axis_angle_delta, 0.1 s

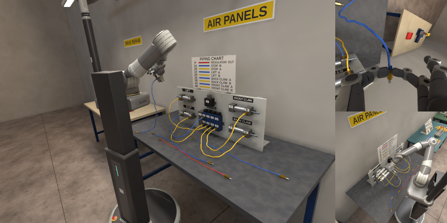R 457 116 490, 39 62 -68, 2 74 68, 5, tips 0 -17 158, 30 94 176, 0 12 160, -30 94 176. Base. Camera -700 -995 701, 71 63 -31, 64 -77 -10

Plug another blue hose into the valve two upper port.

position: 0.1 -4.9 -3.6; rotation: -0.50 0.86 -0.09 3.8; gripper: 0.0; thumb: 0.0 1.7 -1.1; index: 0.0 0.1 0.0; middle: 0.0 -2.7 -1.9
base: 0.0 0.0 0.0
